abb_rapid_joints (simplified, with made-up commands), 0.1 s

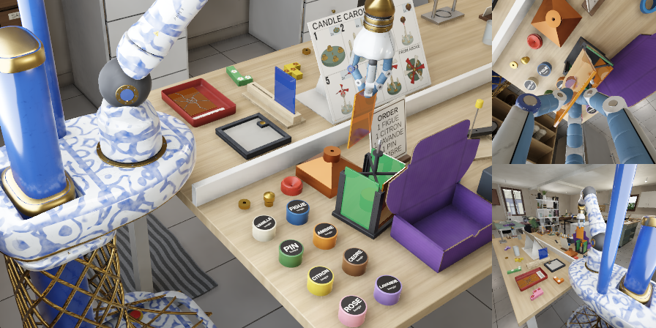R joints 24 31 -18 72 9 78 35, 485 -307 329, 0 0 -100, 23 -97 0, 0, tips 0 -9 145, 4 5 145, -5 5 145. Torso joints 584. Base. Camera -476 -1129 1043, 49 64 -60, 80 -60 2
MoveAbsJ [24.1,31.2,-18.4,72.4,9.5,78.0,34.9], v10, fine, tool0;
g_MoveTo 0.0;
Set_thumb [0.0,-9.1,145.4];
Set_index [4.4,4.6,145.2];
Set_middle [-5.4,4.5,144.7];
Set_torso [583.6];
Set_base [0.0,0.0,0.0];

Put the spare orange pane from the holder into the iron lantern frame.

MoveAbsJ [23.8,32.2,-18.9,77.5,10.4,71.7,37.2], v300, fine, tool0;
g_MoveTo 36.9;
Set_thumb [0.0,18.9,124.9];
Set_index [-27.5,-16.0,112.0];
Set_middle [26.3,-14.8,112.8];
